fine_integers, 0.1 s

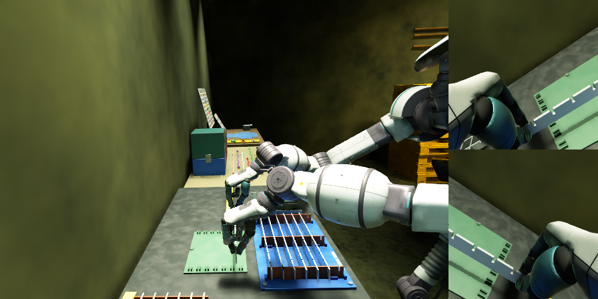R 873 -32 92, 13 0 -99, 99 0 13, 0, tips 21 51 152, 25 68 155, 9 55 80. L 874 293 93, 13 0 -99, -99 0 -13, 0, tips 21 -49 152, 25 -66 155, 8 -55 79. Base. Camera 869 1078 558, 3 -98 -20, -100 -3 -4
87295,-3175,9152,21552,21523,1375,0,2111,5112,15249,2454,6815,15504,872,5498,7955,87409,29274,9253,-21525,21581,-1337,0,2139,-4859,15222,2488,-6564,15482,840,-5523,7922,0,0,0

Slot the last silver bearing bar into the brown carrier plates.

81778,-3123,9248,21579,21630,1208,0,2647,8653,13563,3226,3130,13586,875,5599,7838,81892,29319,9150,-21559,21730,-1247,0,2656,-8311,13522,3288,-2925,13514,842,-5625,7805,-9,9,-1
